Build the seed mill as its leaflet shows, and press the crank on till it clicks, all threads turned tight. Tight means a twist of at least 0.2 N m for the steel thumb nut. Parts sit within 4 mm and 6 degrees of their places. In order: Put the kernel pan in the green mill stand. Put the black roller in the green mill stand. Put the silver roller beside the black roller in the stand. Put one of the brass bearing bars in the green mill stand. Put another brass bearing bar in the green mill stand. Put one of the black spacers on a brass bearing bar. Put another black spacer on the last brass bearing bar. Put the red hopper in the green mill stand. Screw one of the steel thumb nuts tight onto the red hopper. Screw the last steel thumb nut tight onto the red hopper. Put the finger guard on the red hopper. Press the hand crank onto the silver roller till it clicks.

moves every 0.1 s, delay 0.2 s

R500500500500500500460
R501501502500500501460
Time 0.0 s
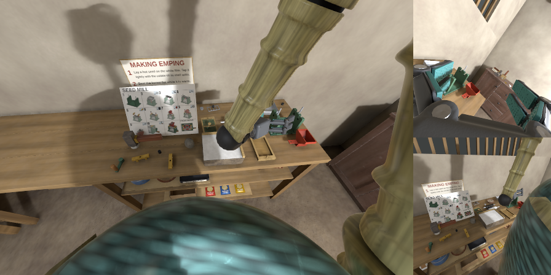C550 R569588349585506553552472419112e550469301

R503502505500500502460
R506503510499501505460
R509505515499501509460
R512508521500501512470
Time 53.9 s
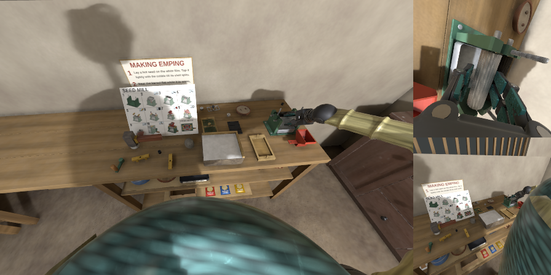C550 R629644402494576565492435575046e682562262

R500469487
R501463487
R500462488
R497465491
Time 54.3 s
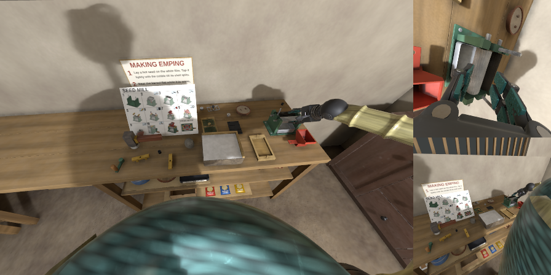C550 R630632397494576565492434575046e683561256

R490471494499501501500
R482478495499503503500
R473486496499505504500e498498508
R464493496499506505500e496496515
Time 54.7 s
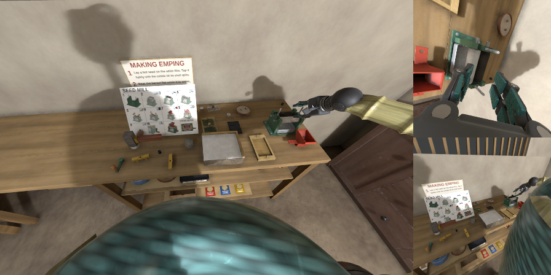C550 R627619393494576565494435576046e684558250

R457498496498507507500e494491520
R452500495498509508500e493491524
R448502493498509508500e491493528
R447504493498509508500e490492530
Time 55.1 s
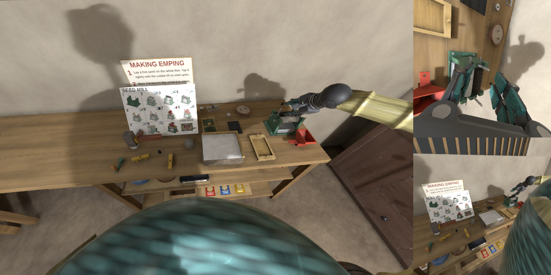C550 R611615391494577564508436577046e683555256

R447506493498509508500e487493534
R447507492498510508500e486493535
R447508491498510508500e484495537
R447508490498509508500e482496538
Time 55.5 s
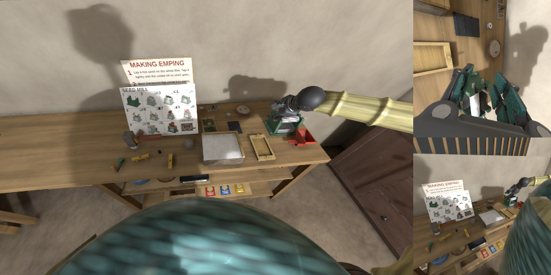C550 R588617388494577563527440576046e678551269

R448509490498509509500e482498537
R448509489498510509500e479501539
R448509488497510508500e476502541
R448509488498509508500
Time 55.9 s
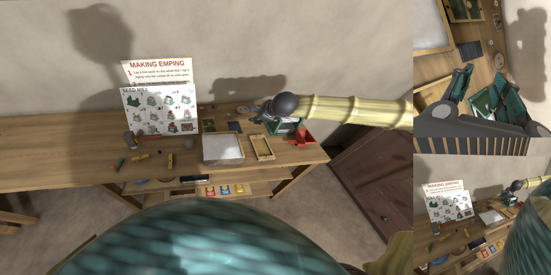C550 R565621384494578562545447572046e670550286

R449510487498509508500
R450509486498510508500
R449509485498510508500e467508541
R449509485498510508500e463511541
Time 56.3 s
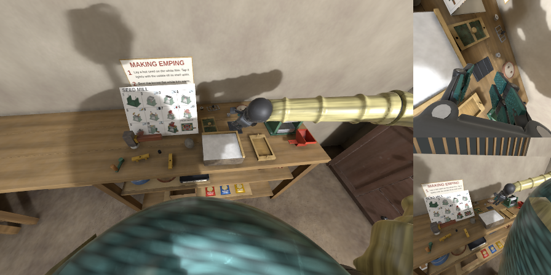C550 R543625379494579561561455565046e658550304

R450510485498510508500e462512539
R450510484498509508500e460513537
R451509483498509507500e457515536
R450509482498510507500
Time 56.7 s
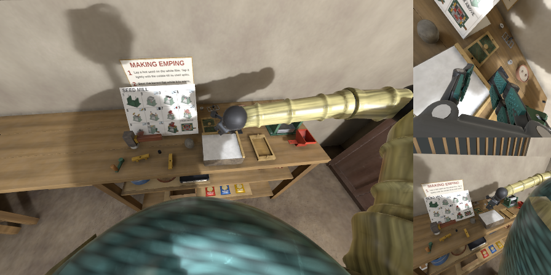C550 R521629372493580559576465555046e642554321

R450510481498510508500
R451510481498510508500
R452510480498510507500
R452510480498510507500
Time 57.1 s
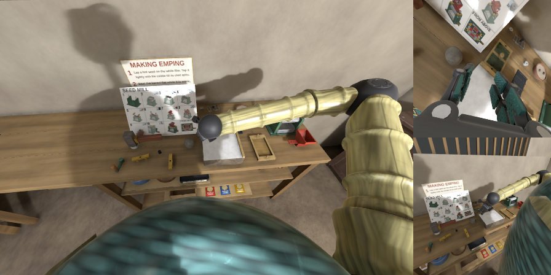C550 R499634364493581558587476544046e623561336

R452512480498509508500e450525520
R453513479498509508500e450529518
R455514479498510507500
R457513480498509506500
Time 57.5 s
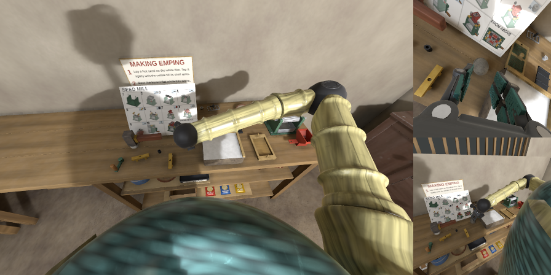C550 R478637355493582556594487531046e600568347

R461516481498508505500
R470511486499506505500
R478508489499504504500
R485505492499503503500
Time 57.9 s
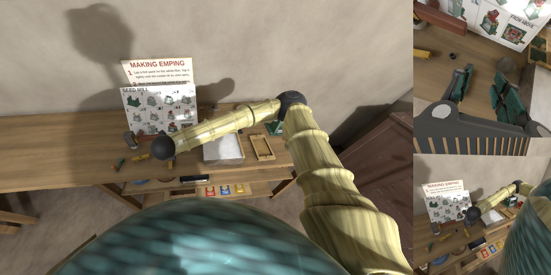C550 R460645347493583555598496518046e579581352

R491503495500502502500
R496502498
hold
hold
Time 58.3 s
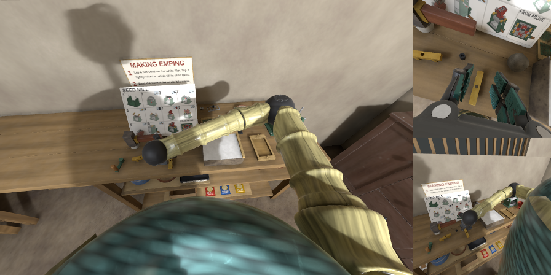C550 R454647344493583555599500514046e571586353

hold
hold
hold
R501500500
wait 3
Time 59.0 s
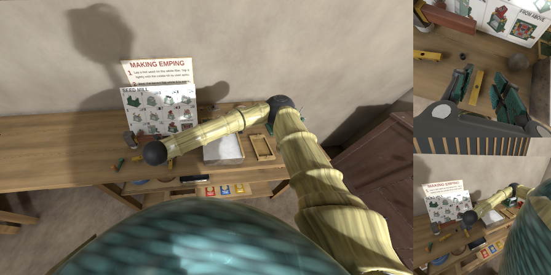C550 R455647344492583555599500514046e571586353

R500503500500500500494
R499506500
R499510501
R499512501500501500500
R499514501
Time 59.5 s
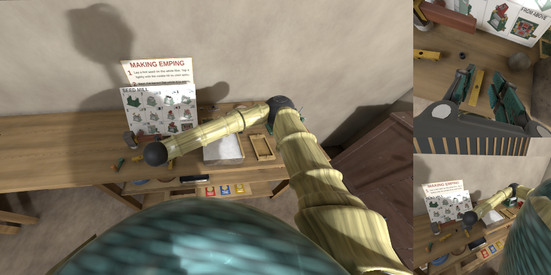C550 R454649344492583555599500514040e570586353

R499515500
R500514500
R500510500
R500507500
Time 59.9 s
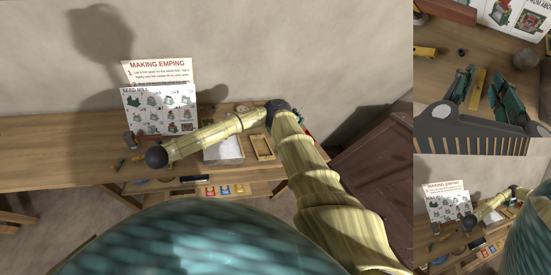C550 R454656344493583555599500513040e570590353

R500504500
R500502500
hold
hold
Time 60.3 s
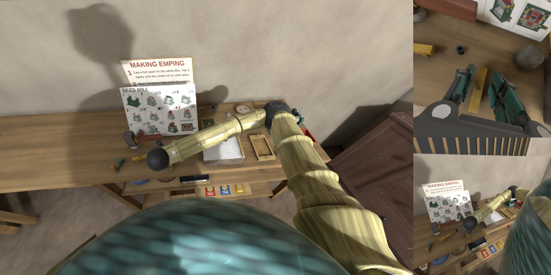C550 R454658344493583555599500513040e570592353

hold
R500500500500500500460
hold
hold
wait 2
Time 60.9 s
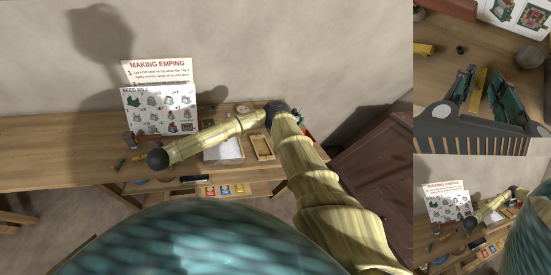C550 R454658344493583555599500513028e570592353

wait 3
R500496500
R500492500
R502485500
R505479501
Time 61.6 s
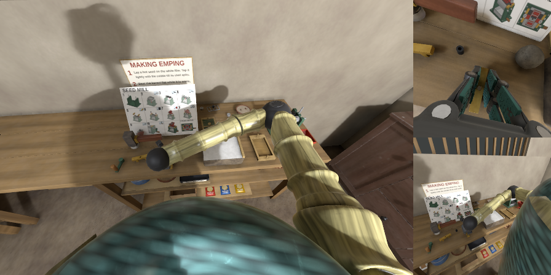C550 R454658344493583555599500513017e570591353

R512475504
R520474507
R529474510e535484496
R535475512e541485493
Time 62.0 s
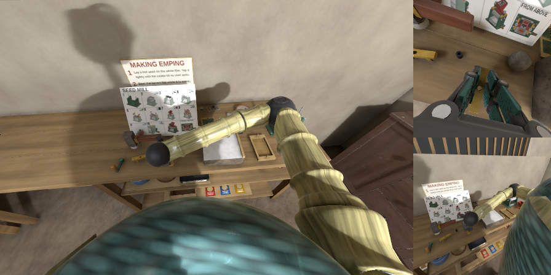C550 R457650345493583555599500513017e573586353

R540478515e545485489
R544480517e551483486
R546483517e553484483
R548484517499501499500e553487481
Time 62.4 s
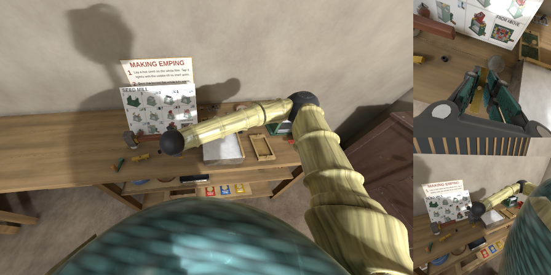C550 R472640350493583555599500513017e591580350

R549483518e553488477
R548487517
R548490517
R549490518
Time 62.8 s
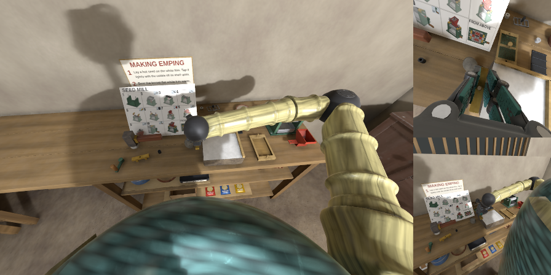C550 R492632358494584554599500512017e615574341

R549489518
R549489518e545494464
R549490518e542498463
R549490518501501499500
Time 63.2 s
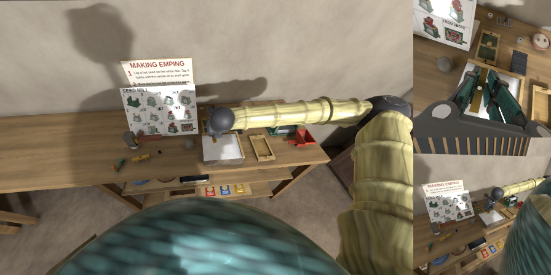C550 R514628366493584554599500512017e637570328

R549489518
R549490517
R549489518e532499461
R549489518
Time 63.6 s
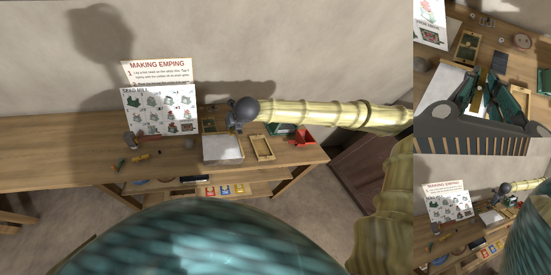C550 R536624374495584554599499512017e654568311

R549490518500501500500
R548489518
R548490518
R549489518e517503470
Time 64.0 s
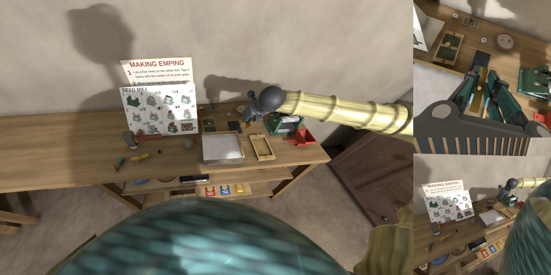C550 R558619382494584554599499511017e667566295

R549490518
R549491518
R549491518501501499500
R549491518
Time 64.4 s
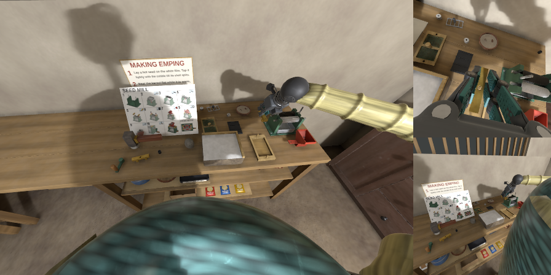C550 R579615390494584554599500511017e674567282

R549493518
R549496518e506504485
R549498518e504505489
R550498518500501499500e504504490
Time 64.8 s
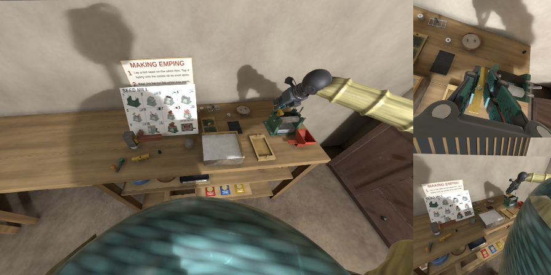C550 R601612398495584554599499510017e678566273

R549497518
R548498517500501500500
R544501516
R539503514
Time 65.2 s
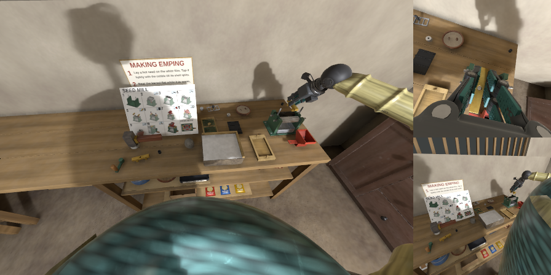C550 R623612406496584554599499510017e680568268

R530507511
R521509508
R512510505
R506509502
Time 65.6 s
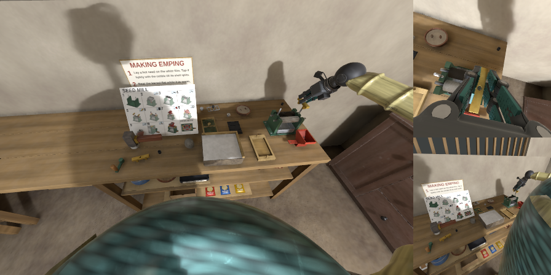C550 R641614412495584554600500510017e680568268

R502507500
R500504500
R499501500
hold
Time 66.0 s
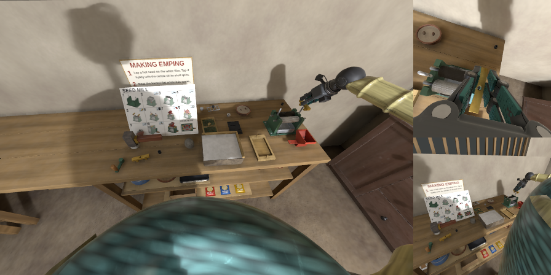C550 R645618414496584554600499509017e680570268

hold
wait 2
R498498500
hold
hold
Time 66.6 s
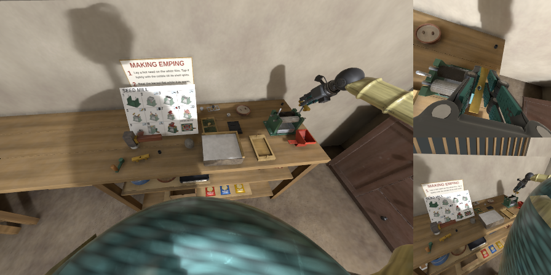C550 R645619414496584554600499509017e680570268

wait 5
R499500499499500500500
R500502500
R500503500
R500504500
